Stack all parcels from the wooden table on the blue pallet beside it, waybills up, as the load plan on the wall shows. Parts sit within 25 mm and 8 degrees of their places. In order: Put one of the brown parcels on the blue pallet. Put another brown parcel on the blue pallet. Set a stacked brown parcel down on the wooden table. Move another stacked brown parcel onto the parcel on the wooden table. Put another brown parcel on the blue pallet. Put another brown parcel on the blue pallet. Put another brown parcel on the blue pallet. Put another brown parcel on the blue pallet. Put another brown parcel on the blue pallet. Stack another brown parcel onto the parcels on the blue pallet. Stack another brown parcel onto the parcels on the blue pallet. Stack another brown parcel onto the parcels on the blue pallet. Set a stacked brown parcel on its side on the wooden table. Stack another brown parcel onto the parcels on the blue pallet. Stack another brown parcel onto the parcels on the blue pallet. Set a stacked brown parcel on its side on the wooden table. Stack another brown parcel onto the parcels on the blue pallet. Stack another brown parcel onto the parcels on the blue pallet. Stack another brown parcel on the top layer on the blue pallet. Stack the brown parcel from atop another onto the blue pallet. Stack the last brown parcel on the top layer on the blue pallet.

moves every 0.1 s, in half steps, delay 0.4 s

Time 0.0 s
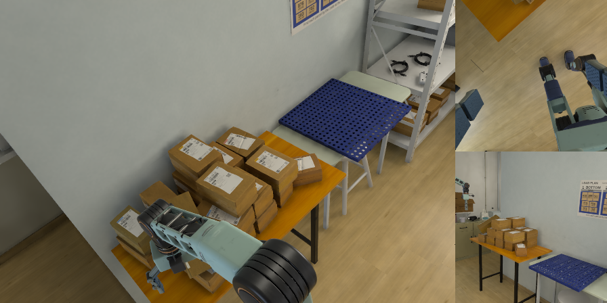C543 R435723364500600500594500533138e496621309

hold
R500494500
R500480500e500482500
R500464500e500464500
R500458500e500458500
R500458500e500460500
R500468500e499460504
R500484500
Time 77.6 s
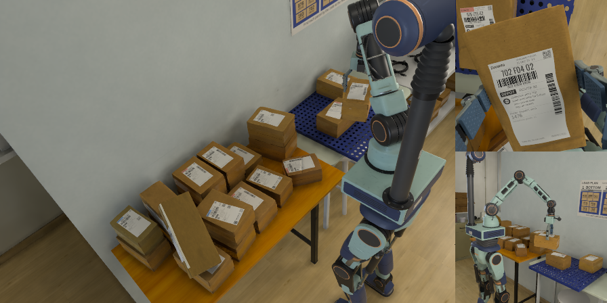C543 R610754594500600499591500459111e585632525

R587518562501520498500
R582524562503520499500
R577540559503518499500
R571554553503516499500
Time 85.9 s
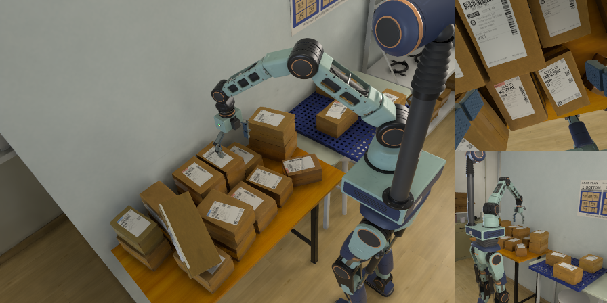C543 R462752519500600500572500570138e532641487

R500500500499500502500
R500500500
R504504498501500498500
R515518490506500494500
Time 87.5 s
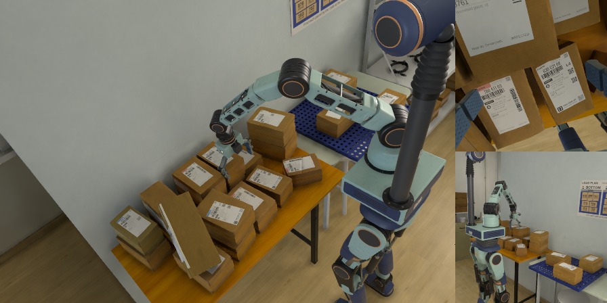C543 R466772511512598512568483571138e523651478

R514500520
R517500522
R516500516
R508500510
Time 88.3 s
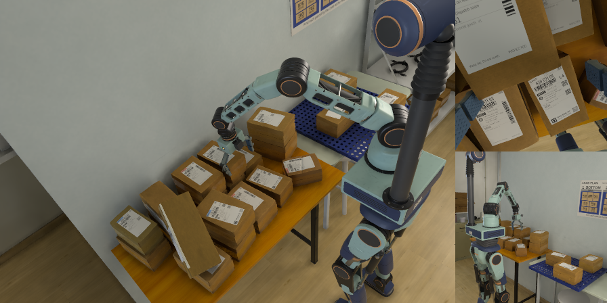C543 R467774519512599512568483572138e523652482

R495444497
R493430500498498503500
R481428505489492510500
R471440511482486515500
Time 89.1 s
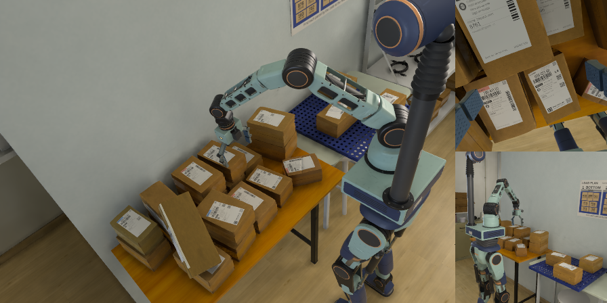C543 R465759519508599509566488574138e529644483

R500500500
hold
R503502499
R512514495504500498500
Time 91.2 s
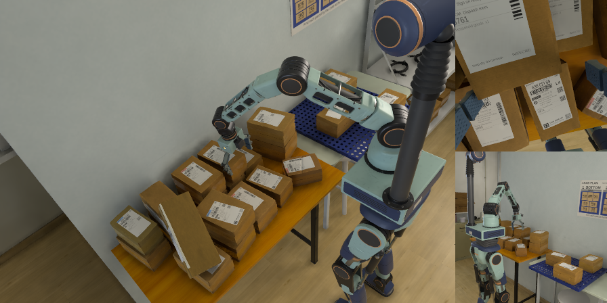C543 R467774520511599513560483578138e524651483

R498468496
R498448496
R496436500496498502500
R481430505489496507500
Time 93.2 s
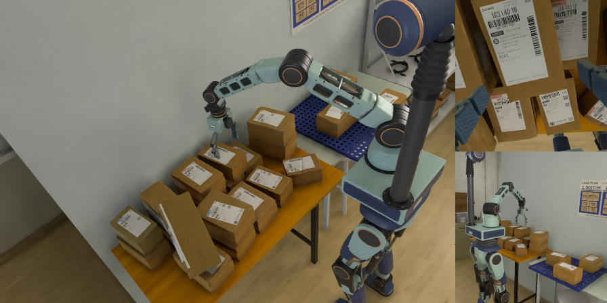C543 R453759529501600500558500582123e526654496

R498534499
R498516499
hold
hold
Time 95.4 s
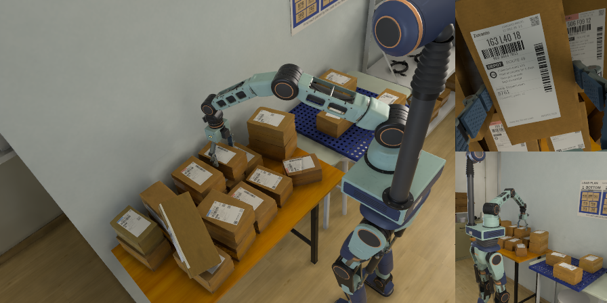C543 R448773532500600500558500581108e521666499

R548412517500512500500e538432490
R575432525500520500500e551422488
R591456530500526500500
R600474535498528499500
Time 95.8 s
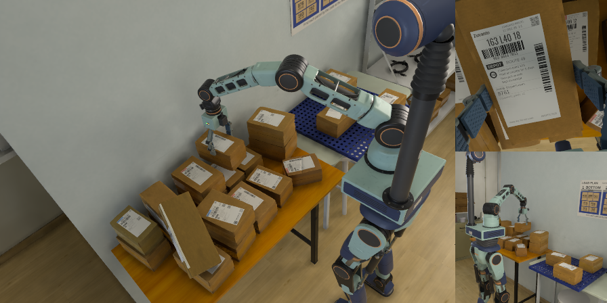C543 R449754533500600500559500581108e524658497

R600488535498530499500
R602494536499532497500
R601496533499530497500
R600498535501530498500
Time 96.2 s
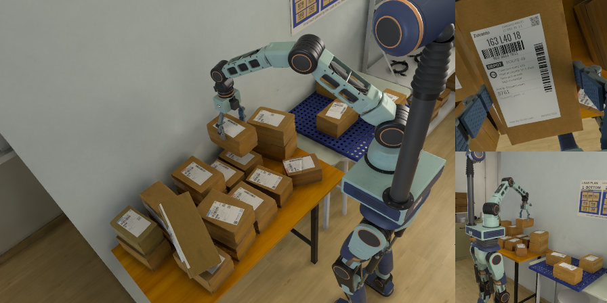C543 R466742538499600500571500570108e535641495

R600498535500532500500
R601498533500532500500
R604498535499532497500
R603496537499532497500
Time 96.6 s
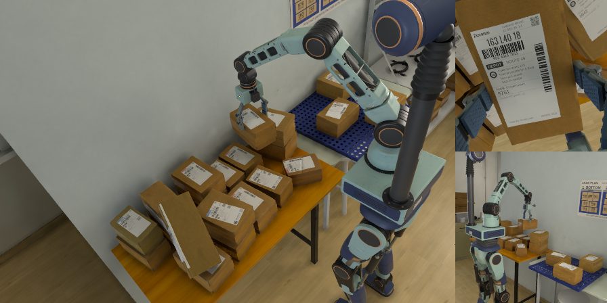C543 R488741546500600500586500552108e547631495

R602498536500534500500
R601498533500534500500
R603498534501534498500
R602498536499532497500
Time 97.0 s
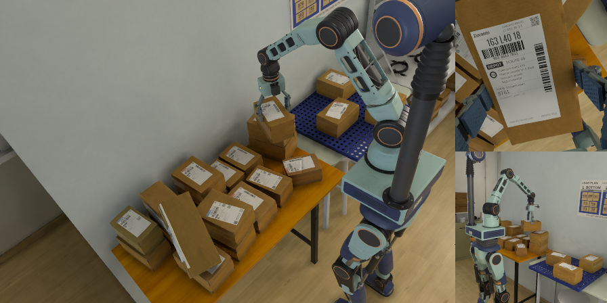C543 R511741554500600500596500529108e557624495

R600498535499532497500
R603498534500534500500
R599496532500532500500
R603498534501532498500
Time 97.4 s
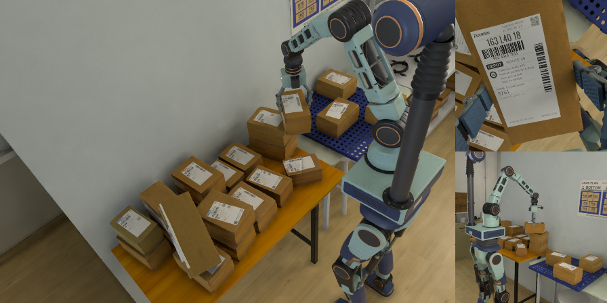C543 R533741561499600500600501503108e565621496

R602498536501532498500
R603498537501534498500
R600498535501532498500
R600500535501530498500
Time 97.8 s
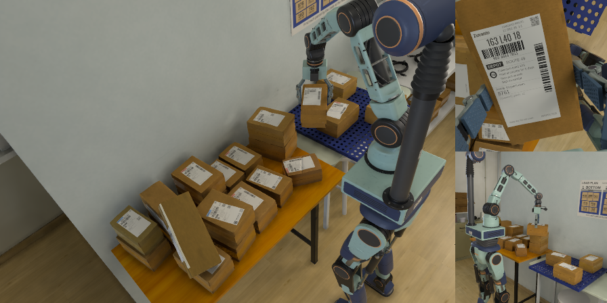C543 R556740569499600499598500478108e572619499

R600502535501530498500e511512532
R603508534500530500500e511518541
R596524533500528500500
R590540532501526498500
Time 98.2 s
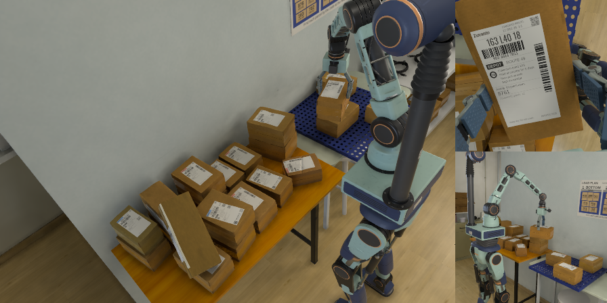C543 R578741577500600500589500455108e576620504

R574560527504520498500
R560578521503516499500
R541590513501512498500
R523590509501506498500
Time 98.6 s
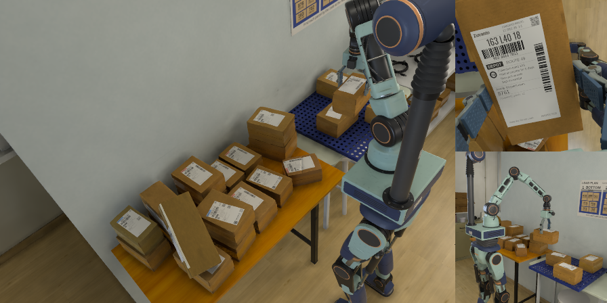C543 R600745584499600499577500436108e580624514

R508570502
R503548499
R500520500
R498504499500500500500
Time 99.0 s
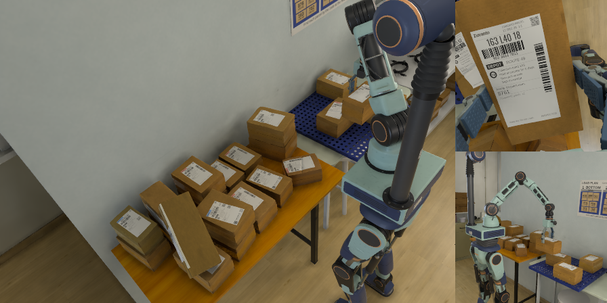C543 R612763588500600499569500428108e583634527

R498498499
hold
R498500499
R497514501
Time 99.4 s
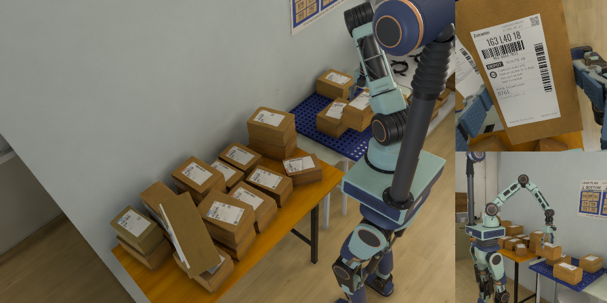C543 R613772589500600500569500427108e584639533

R497530501
R499546502
R499558502
R501564503
R503564506
R503562506
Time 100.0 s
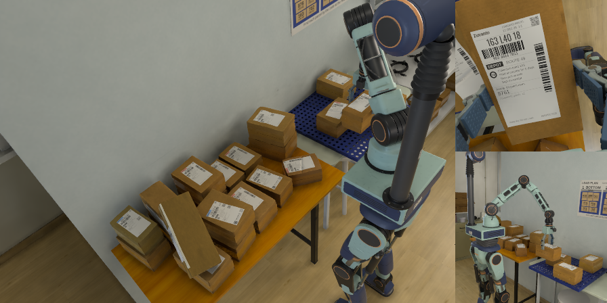C543 R612775589500600500569500428108e584641535

R504556505
R502546504
R502532501
R502522501
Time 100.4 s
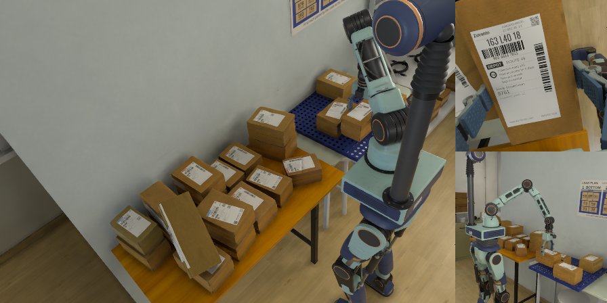C543 R612789590500600500569500428108e586650542

R500518500
R498510499
hold
hold
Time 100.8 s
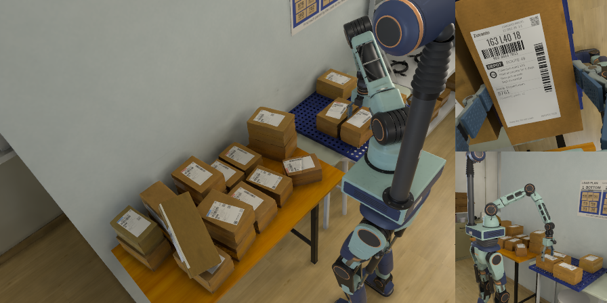C543 R613800590500600500569500428108e588658547

R500498500
hold
hold
hold
R500500500500500500510
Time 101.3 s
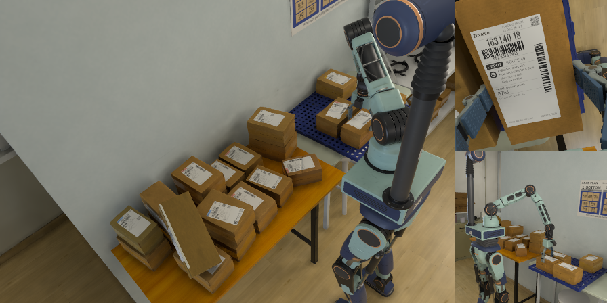C543 R613802590500600500569500428108e588659548

R500500500500500500507
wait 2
R500500500502500501500
R501500498504500505500
R501498498506500506500
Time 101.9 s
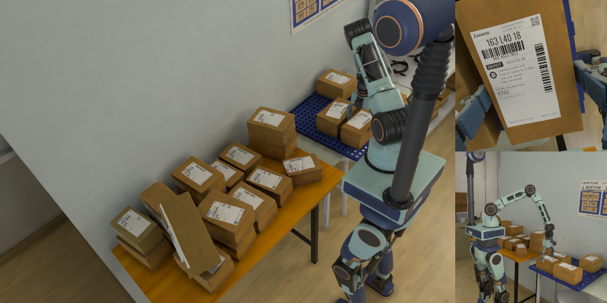C543 R613802591500600500569500428115e588659548

R501492498508500507500
R498490499508500507500
R501490498508500507500
R503490499507500508500
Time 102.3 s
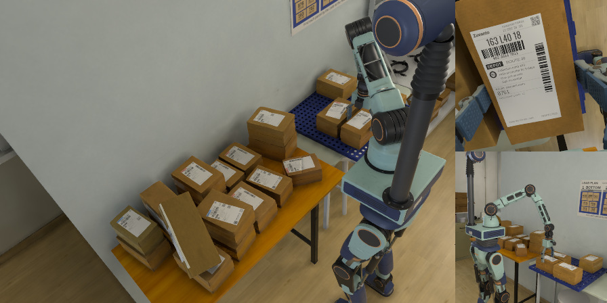C543 R613802590499600501569502428115e590658548

R503490499507500508500
R501490498508500507500
R500490500508500507500
R498492503506500506500
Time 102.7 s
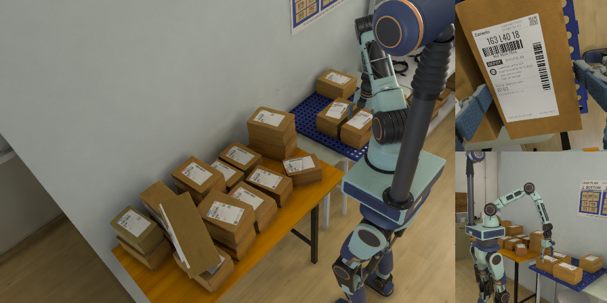C543 R613800590493599508568510428115e600653545

R489494510
R485498514
R489500510
hold
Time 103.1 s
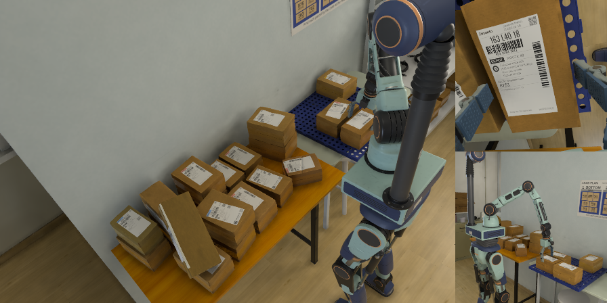C543 R613798590488598513568518429115e608651543

hold
R503484499
R504466498
R502442497
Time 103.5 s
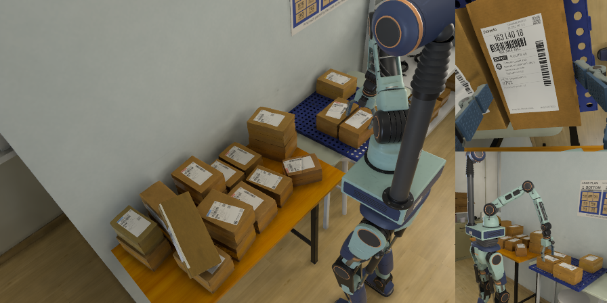C543 R611797592487598514568519429115e606651543

R496424495
R470422487501492498500
R442436476504482498523
R420452467504474498500
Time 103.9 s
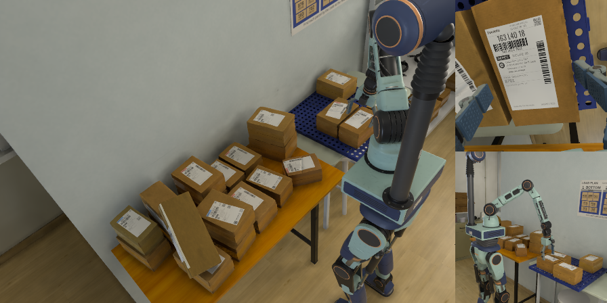C543 R612794592487598514568519429115e605648542

R409470461505470496500
R405480461506468497500
R403484460506468497500
R405486461506468494500
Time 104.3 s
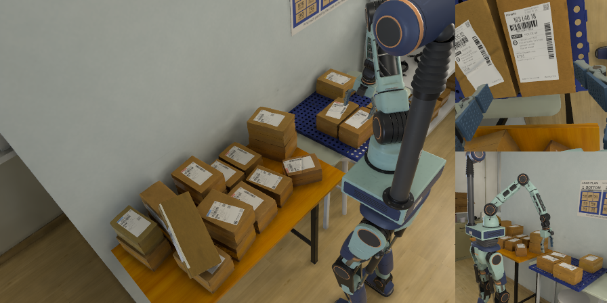C543 R605778589487598515572520434117e599636532

R401488459506466494500
R400486458506464497500
R400486458506464497500
R405486461506466497500
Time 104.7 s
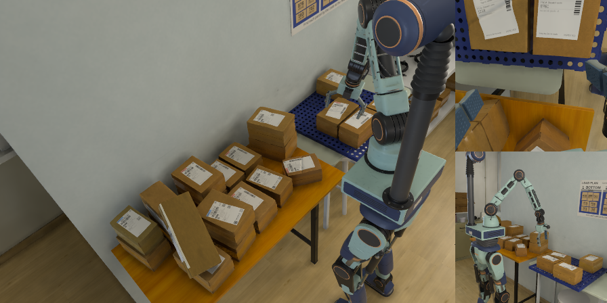C543 R585772580486598517586520454138e591629523

R400488460506466497500
R402486461507466495500
R401486459507464495500
R401486459506464497500
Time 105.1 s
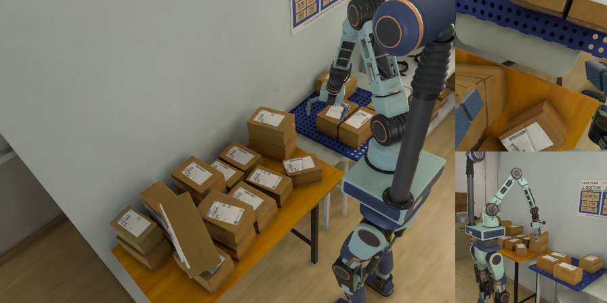C543 R563769571486597518596518479138e582625516

R405486461506466497500
R403486460508466498500
R400486458509464496500
R401486459507466495500
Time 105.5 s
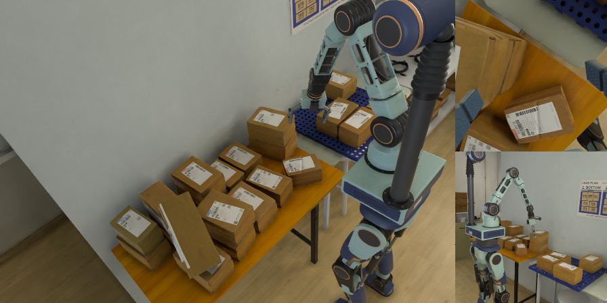C543 R541766562484597520599515507138e571623507

R401486459506466497500
R403490460506466497500
R401496459506466497500
R401506459506468497500
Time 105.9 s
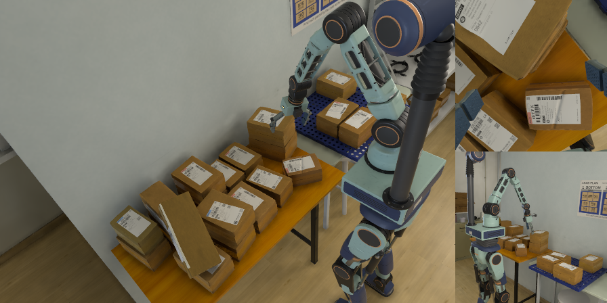C543 R520763553482596521593510534138e561623498

R408522463506472497500
R425544470505476499500
R444562477505482499500
R470560487
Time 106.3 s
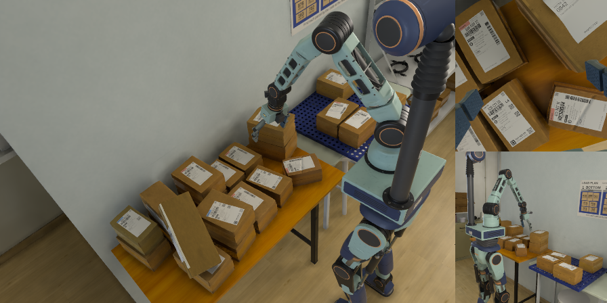C543 R498761544479596521582505558138e552626491

R490544494501496503500
R500522500
hold
hold
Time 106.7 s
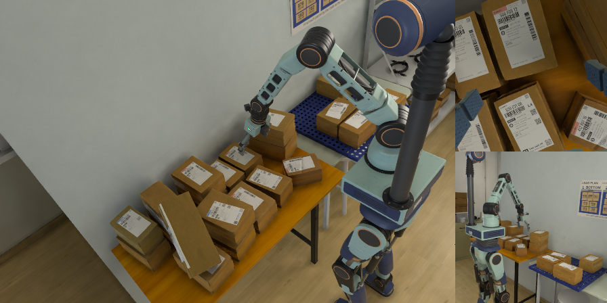C543 R481770538479595521570500572138e539635488

R500500500
R498502503
R486506515501502498500
R468510530503504495500
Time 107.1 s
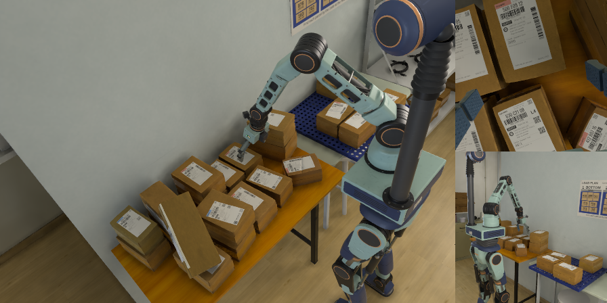C543 R480776537477595521568500573138e536638490

R448518549506504494500
R433522563507506492500
R425524572508508491500
R424526571510506492500e443596499
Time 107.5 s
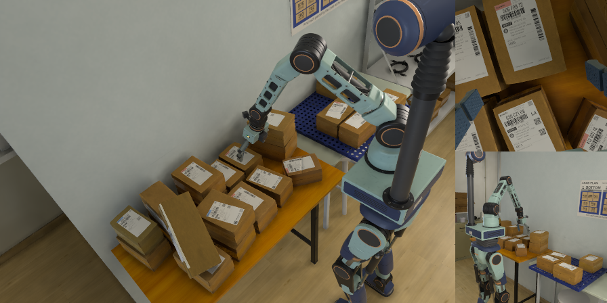C543 R478777539478595522569499572138e533642490

R424526571510506494500
R425526570510506494500
R443530555507504495500
R463536536505504499500
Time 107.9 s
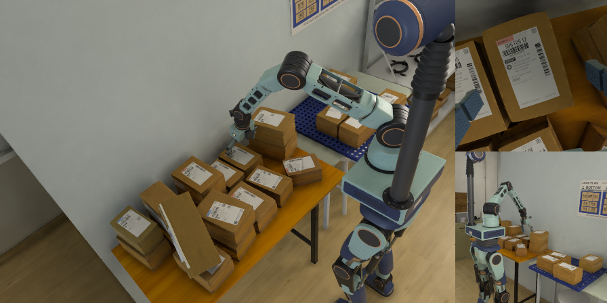C543 R463782553486595527572491569138e521660491

R479542520504502500500
R493544508
R505536499
R512526495
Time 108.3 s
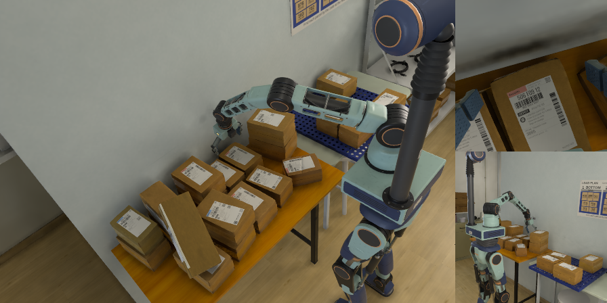C543 R450788565492594532574484565138e515678495

R515512502
R520504509
R520500517
R519500518
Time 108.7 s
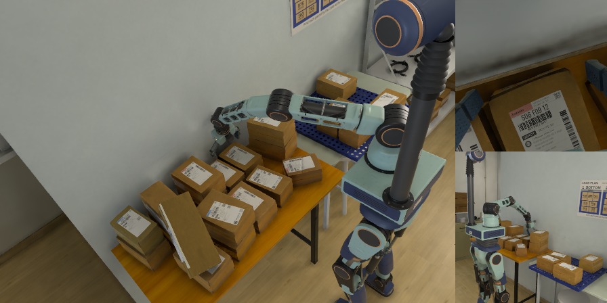C543 R448796567493594534575482564138e514688497

R512502512
hold
hold
R498486499
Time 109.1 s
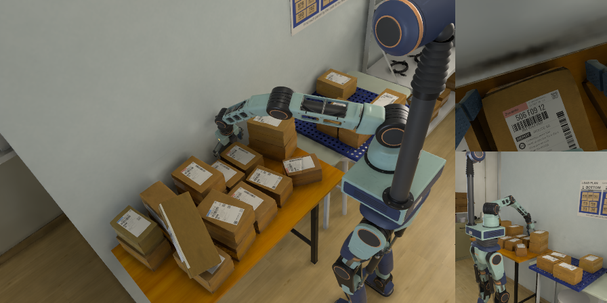C543 R451798569492594534575483564138e515686498

R497468498
R496444495
R499424497
R500410500
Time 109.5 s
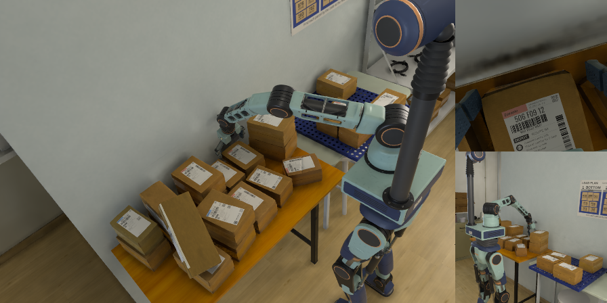C543 R453798571492594534575483564138e515685499

R501400498
R515406483497500501500
R529422466495500504500
R548462445494500506500
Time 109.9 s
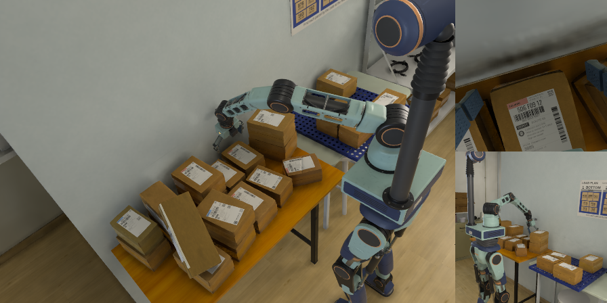C543 R452787570492594534575483564138e516677497

R560506429492500507500
R564530422492500507500
R563536423492500507500
R561536427492500507500
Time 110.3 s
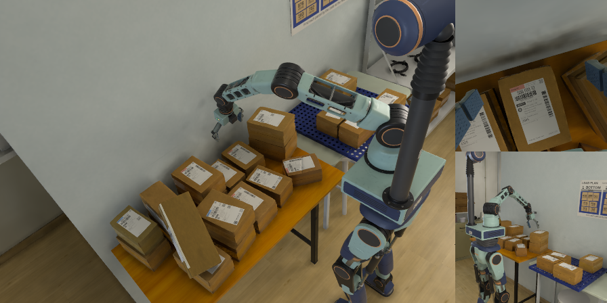C543 R455767566490594533575485565138e522660493

R558534432492500507500
R544526449494500506500
R530518464495500504500
R516510481
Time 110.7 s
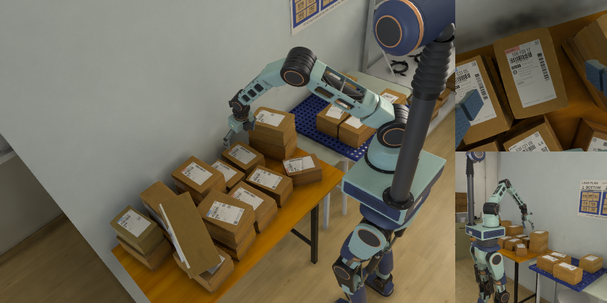C543 R469771550484595528575493566138e529645487

hold
R500500500
hold
R498500503
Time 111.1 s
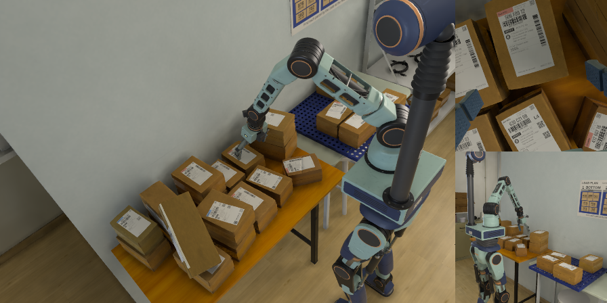C543 R479777538479595524575500566138e534639487

R490508513
R480518526
R467528541
R458534552
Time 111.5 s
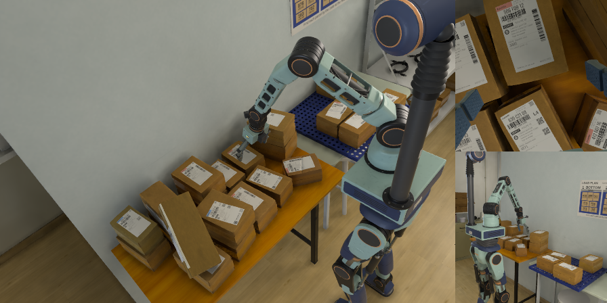C543 R480777537479595523575500566138e534639487

R453540561500498500500
R454542559
R465544544
R478544526
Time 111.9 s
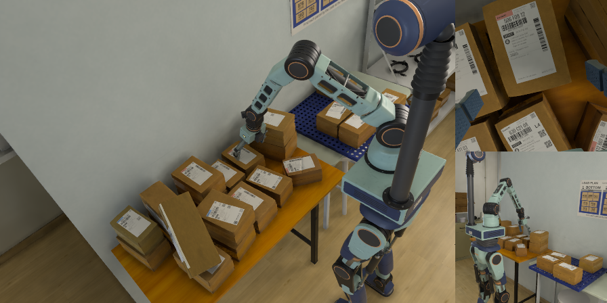C543 R475780543480595523575500566138e531644491

R488546512
R496544502
R499536497
R499530497
